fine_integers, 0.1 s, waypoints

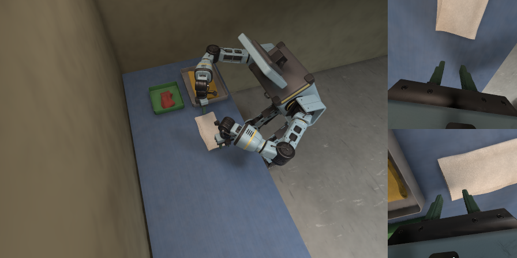R 564 -95 886, 1 11 -99, 3 99 11, 47. L 552 239 934, -1 0 -100, -100 1 1, 36. Base. Camera 909 865 2179, -15 -53 -83, -94 33 -4
56409,-9538,88625,485,31325,1676,4728,55244,23881,93401,22091,-22291,-130,3632,0,0,0

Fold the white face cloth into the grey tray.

56440,-9579,86669,498,31313,1686,4728,55297,23840,93336,21918,-22319,-300,3631,10,-5,-8
